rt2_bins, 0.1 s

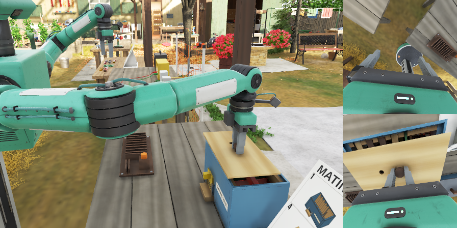R 750 -350 202, 0 0 -100, -8 -100 0, 25. L 382 461 381, 0 0 -100, 34 -94 0, 110. Base. Camera 410 -1004 576, 20 92 -35, 98 -21 -1

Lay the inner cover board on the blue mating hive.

0 129 128 128 128 128 128 254 128 128 128 128 128 128 0 128 128 128
